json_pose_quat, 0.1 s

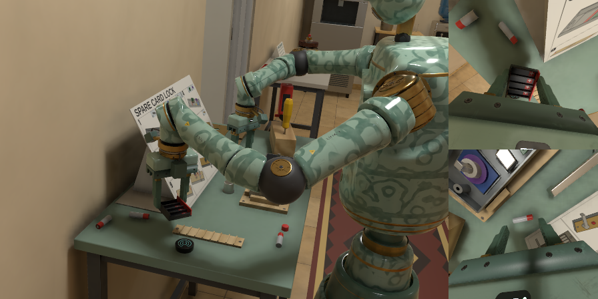R 468 -114 56, 1 0 -100, 46 89 0, 62. L 545 320 76, 1 0 -100, -70 -72 -1, 57. Base. Camera 208 1251 613, 21 -90 -37, -96 -26 8
{"right": {"position": [0.468, -0.114, 0.056], "rotation": [0.005, 0.236, 0.972, 0.000], "gripper": 0.062}, "left": {"position": [0.545, 0.320, 0.076], "rotation": [0.003, -0.927, 0.375, -0.006], "gripper": 0.057}, "base": [0.000, 0.000, 0.000]}

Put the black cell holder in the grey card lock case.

{"right": {"position": [0.469, -0.114, 0.056]}, "left": {"position": [0.510, 0.284, 0.081], "rotation": [-0.005, -0.936, 0.353, 0.001], "gripper": 0.049}}
